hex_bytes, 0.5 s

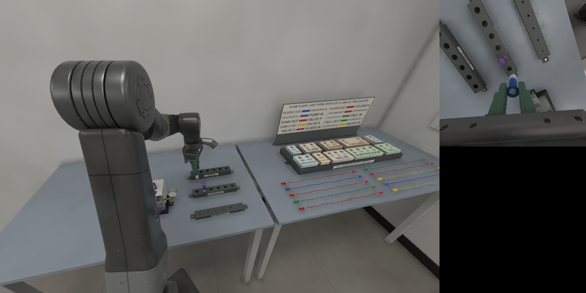R -105 496 557, 1 100 0, -18 1 -98, 18. Base. Camera 691, 0 56 83, 100 0 0

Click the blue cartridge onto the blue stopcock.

2D6ACA617820809802FFF800800800
